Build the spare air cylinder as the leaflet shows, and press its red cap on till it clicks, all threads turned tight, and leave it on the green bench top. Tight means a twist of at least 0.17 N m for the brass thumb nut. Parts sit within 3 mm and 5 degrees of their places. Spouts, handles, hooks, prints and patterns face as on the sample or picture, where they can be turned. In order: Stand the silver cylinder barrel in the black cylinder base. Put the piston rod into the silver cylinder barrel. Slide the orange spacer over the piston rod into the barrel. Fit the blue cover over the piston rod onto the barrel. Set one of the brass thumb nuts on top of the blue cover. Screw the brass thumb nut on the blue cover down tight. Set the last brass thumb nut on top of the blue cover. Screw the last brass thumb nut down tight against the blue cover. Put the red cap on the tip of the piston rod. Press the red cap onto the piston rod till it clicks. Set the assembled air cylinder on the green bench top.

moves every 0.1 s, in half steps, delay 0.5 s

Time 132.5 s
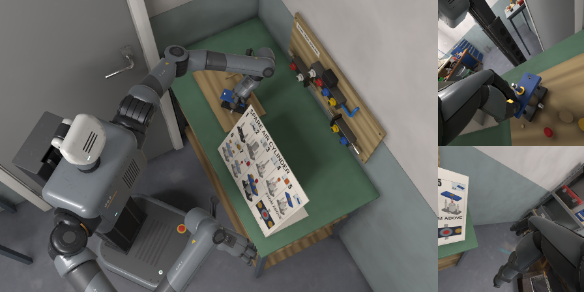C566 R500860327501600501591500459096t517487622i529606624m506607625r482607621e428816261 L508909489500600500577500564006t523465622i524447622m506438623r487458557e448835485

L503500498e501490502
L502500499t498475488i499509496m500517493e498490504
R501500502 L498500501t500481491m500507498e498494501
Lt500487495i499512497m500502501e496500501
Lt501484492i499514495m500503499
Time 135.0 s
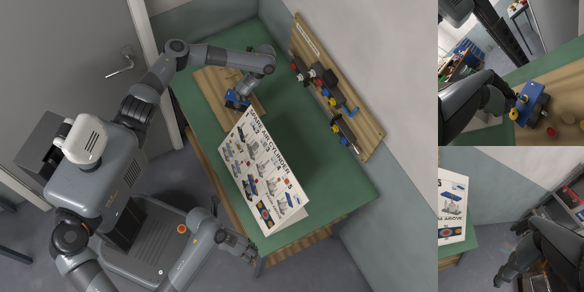C566 R501860327500600500591500459096t517487622i529606624m506607625r482607621e428816261 L509904488499600500573500568000t517454621i524445625m506451622r487460559e448828487

L507496500499448498500t501500501m500499500e467492512
L507496500500448500500i500501500
L508496501500448500500m500501500
L506500501499454498500t500499500
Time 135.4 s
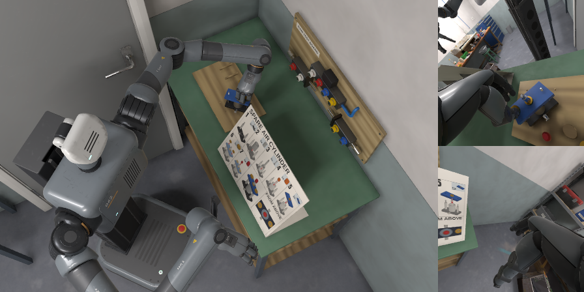C566 R501860327500600500591500459096t517487622i529606624m506607625r482607621e428816261 L510902488500600500543500590031t516477622i526428626m506431625r487461565e444827489

L504504502499462498500i500501499
L503504500499476498500t500499500
L502502499500490500500
hold
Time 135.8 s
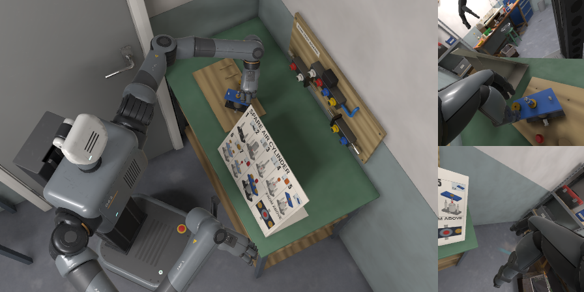C566 R501861327500600500591500459096t517487622i529606624m506607625r482607621e428816261 L512902488499600501505500600036t516479623i526427625m506427625r487460567e437826491

hold
hold
hold
hold
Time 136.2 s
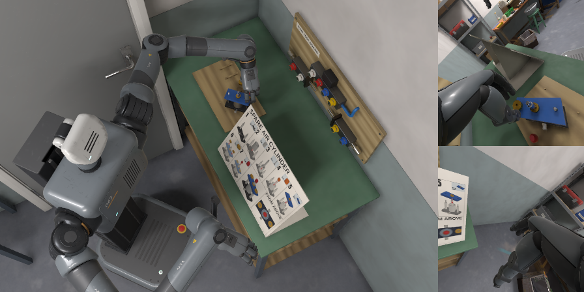C566 R500860327500600500591500459096t517487622i529606624m506607625r482607621e428816261 L513902488500600500477500597034t516479623i526429624m506428625r487460567e430827492

L500500500
Li500499500m500501499
L498506501t500498500i500500501m500502499
L500514503t501492499i500503500m500505499r500500498
L500518503t500498500i500501500m500501500r500500499
L498518501t501492498i500504499m500504499r500500498
L498514501t500503501i500500501m500498501r500500501
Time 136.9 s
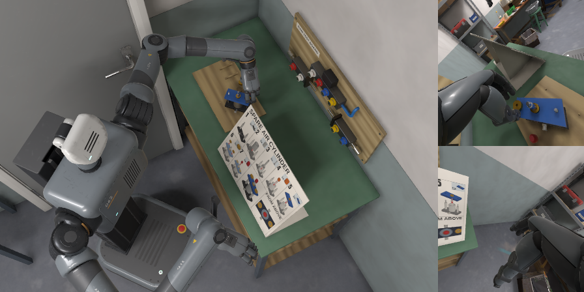C566 R501860327500600500591500459096t517487622i529606624m506607625r482607621e428816261 L513902488500600500476500597033t516478623i526428624m506428625r487460567e430826492

Li500500501
Li500499500
Lt499500500i500503499m500501500
Lt500494500i499507500m500505500
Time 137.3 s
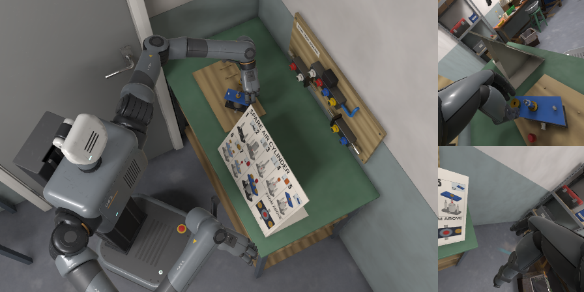C566 R501860327500600500591500459096t517487622i529606624m506607625r482607621e428816261 L513905489500600500476500597027t517474623i526430624m506432624r487460566e431828492

Li500505500
Lt500495500i500505500m500505500
L500500500t500497499i500503499m500502499
Lt501490497i500506498m500504498r500500498
Lt501487496i499508498m500506497r500500497
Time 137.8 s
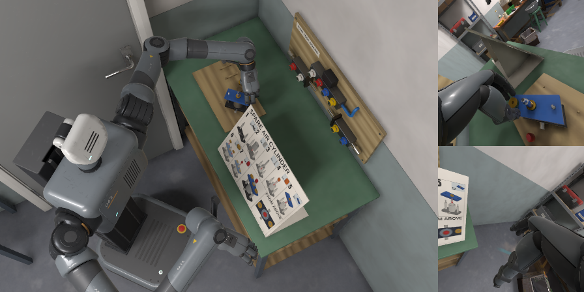C566 R501860327500600500591500459096t517487622i529606624m506607625r482607621e428816261 L513907489500600500476500597029t517476624i526431625m506430625r487460567e431829492

Lt501492497i500505498m500504498
Lt500498500i500504499m500502500r500500497
Lt500500501r500500497
Lt500500501r500499498
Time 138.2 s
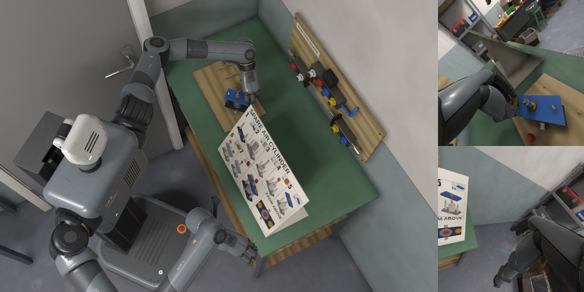C566 R501860327500600500591500459096t517487622i529606624m506607625r482607621e428816261 L513907488500600500476500597018t517470623i525436625m506435625r487460567e431829492

Lt500499500i500502500
Lt500498499i500503500m500502499r500499499
Lt500497499i500503499m500503499
L498510501i500503499r500499498
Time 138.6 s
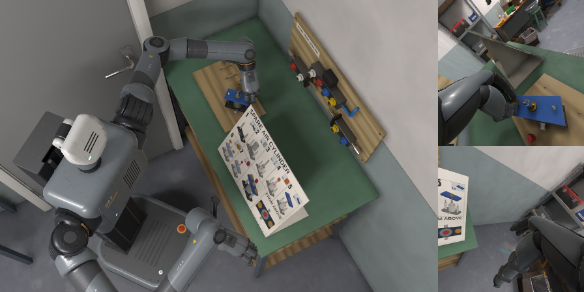C566 R500860327500600501591500459096t517487622i529606623m506607625r482607621e428816261 L513906488500600500476500597009t517463621i525439624m506437624r487460563e431829492

L498516501t500498499i500502499m500502499r500500497e504500499
L500522503t500499500r500499497
L498528504t501500500i500501500m500501499
L498530504500510500500t500498500i500502500r500499498
L498532504498524501500t500497499i500503499m500503499
L499534506500538503500t500495499i500504499m500504499
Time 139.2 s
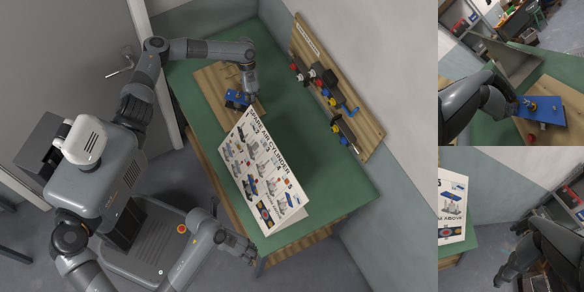C566 R500860327500600501591500459096t517487622i529606624m506607625r482607621e428816261 L513906488500600500476500597007t517463622i525440624m506438624r487459560e431829492

L501534504500550503500t500494499
L498536504500552503500t499492497i500506498m500505498
L498536504500544503500t498491497
L498536504498530504500
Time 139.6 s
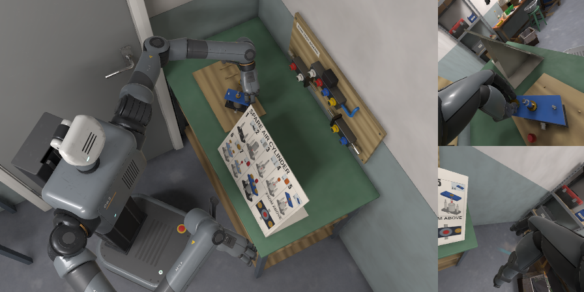C566 R500860326501600501591500459096t517487622i529606624m506607625r482607621e428816261 L513906488501600501479500598008t518463621i525440624m506438623r486458557e432829491

R506500505 Lt497489497i499507498m500506498
L496534505t497486496i499508498
R507500507 L496534505498502501500t496486495i499509498m500507497
Lt496487496i499508498
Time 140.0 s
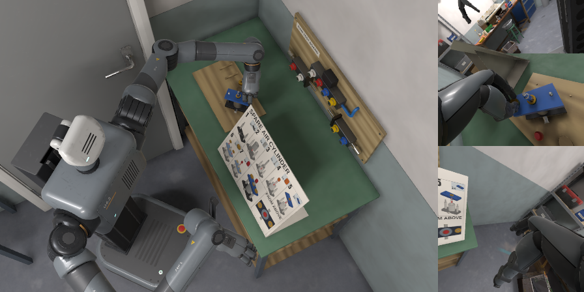C566 R500860326501600501591500459096t517487622i529606624m506607625r482607621e428816261 L514906488501600501511499599008t521463621i525439624m506438624r486457556e441831489

L496530505t496491497i500506498m500505498
R506502505 L496522505498502501500t496494499i500504499m500503499
L496514505t495497499i500503499m500502499r500500501
L497506502t495504501i500498501m500498500r500501505e497492502
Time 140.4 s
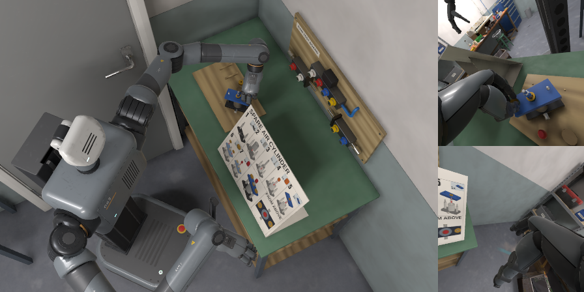C566 R500860326501600501591500459096t517487622i529606624m506607625r482607621e427816261 L514906488500600501524499597008t523463621i525439623m506439623r486457556e444831488

L497502502t494511502i501493501m500494501
Lt495513502i501491501m500493501r500502507
L500500500t497512502i501491501m500494501r500501506
Lt499505500i500496500m500497500r500501505
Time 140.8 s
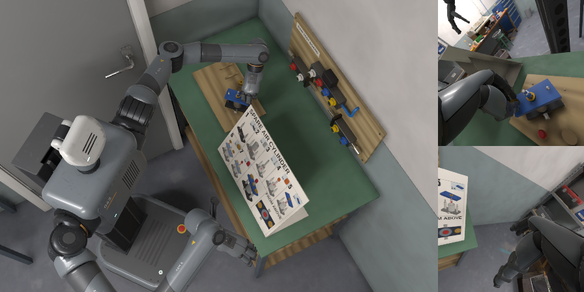C566 R500860326501600501591500459096t517487622i529606624m506607625r482607621e428816261 L514906488500600501524499597008t523463621i525439623m506438624r486457556e444831488

Li500499500
hold
hold
hold
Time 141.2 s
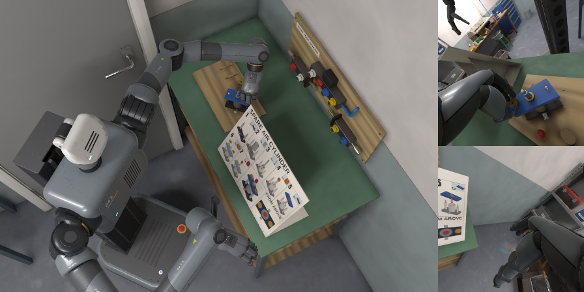C566 R501860327500600500591500459096t517487622i529606624m506607625r482607621e428816261 L513906489500600500524500597021t518471623i525434624m506433624r487459562e444830489

L500504500
L502508499
L500508497
L499506498t500498500i500502500m500503500
L498504501t500496500i500505500m500505500
Lm500505500
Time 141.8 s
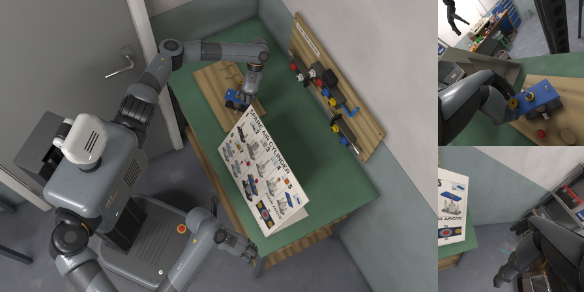C566 R501860327500600500591500459096t517487622i529606624m506607625r482607621e428816261 L513906489500600500525500597030t517476623i526430625m506430625r487460567e444830489

Lt500496500i500505500m500504500
Lt500497500i500501500m500499500
L500500500t500501500m500501499
Lt501491498i500505499m500506498r500500498
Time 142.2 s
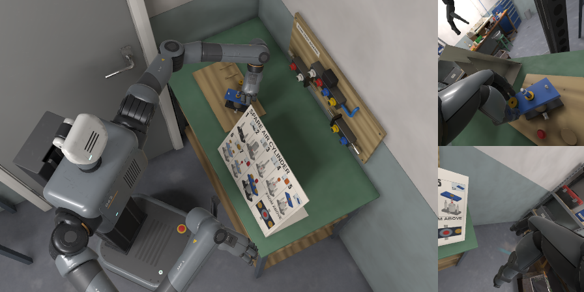C566 R501860327500600500591500459096t517487622i529606624m506607625r482607621e428816261 L514907489500600500525500597029t517476623i526430625m506431625r487460567e444831488

Lt502482494i499511497m500511496r500500497
L500500500500502500500t502483495i499510497
L500500500500510500500t501484495i499510497r500500497
L500500500500520500500t501486496i499509498m500509497r500500497
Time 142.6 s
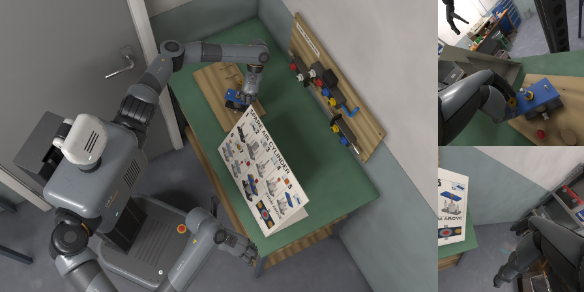C566 R501860327500600500591500459096t517487622i529606624m506607625r482607621e428816261 L513908489500600500525500597021t517472623i525434625m506434624r487460567e444831488

L501500502500530500500t501487496i499508498m500508497r500500497
L501500502500536500500t501488497i499507498m500507498r500500497
L501500502500536500500t500489497r500500497
L498500501500530500500t499490497i500507498m500505498
L498500501502516499500m500505498r500499498
L498500501503506500500t499492498i500506499m500504499
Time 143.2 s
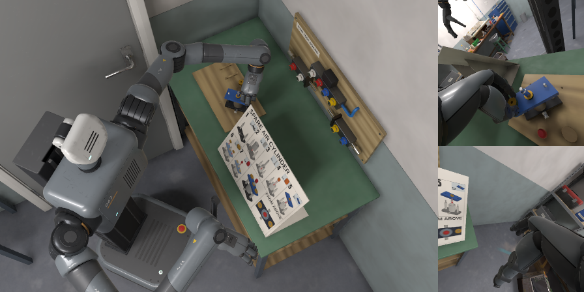C566 R500860327500600500591500459096t517487622i529606623m506607625r482607621e428816261 L513908489500600500532500595017t517470623i525436625m506436624r487460562e446831487

Lt500497500i500502500m500501500r500500501
L498500501500500500500t500501500i500499500m500499500
Lt500501500m500499500
Lt500502500i500498500m500498500
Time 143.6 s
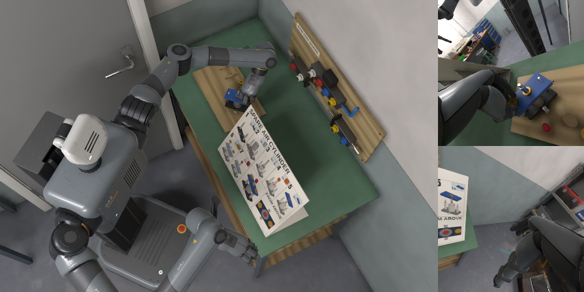C566 R501860327500600500591500459096t517487622i529606624m506607625r482607621e428816261 L514908489500600499554500584016t519469623i525436625m506438624r487460559e451832485

Lt500502500i500498500m500498500
L500500500t500504500i500497500m500496500
Lt500502500
hold
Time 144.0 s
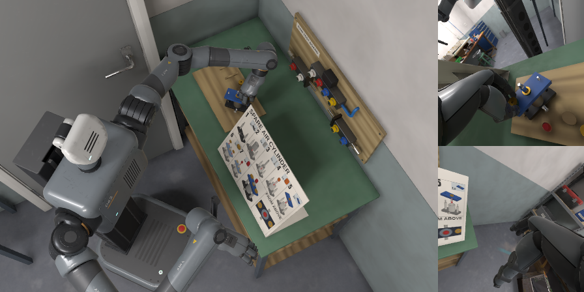C566 R501860327500600500591500459096t517487622i529606624m506607625r482607621e428816261 L514908489500600500556500583018t519470623i525435625m506437625r487459559e451832485

Lt499501500i500499500m500498500r500500503
Lm500499500r500500505
Lr500500505
Lt499501500r500500504
